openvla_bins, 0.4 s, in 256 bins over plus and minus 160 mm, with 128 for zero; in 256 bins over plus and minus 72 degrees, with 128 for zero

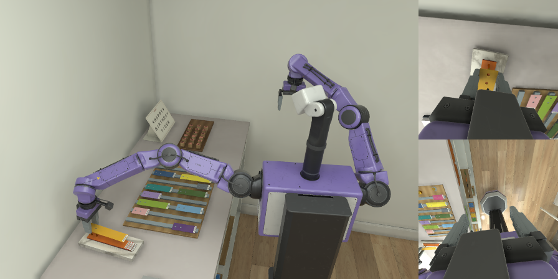R 376 -147 1600, -1 84 54, 100 6 -7, 94. L -481 353 1419, -8 83 56, 31 -51 80, 39. Base. Camera 1998, 1 -84 -54

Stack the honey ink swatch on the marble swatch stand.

128 128 128 128 128 128 255 128 129 128 128 128 128 90 128 128 128
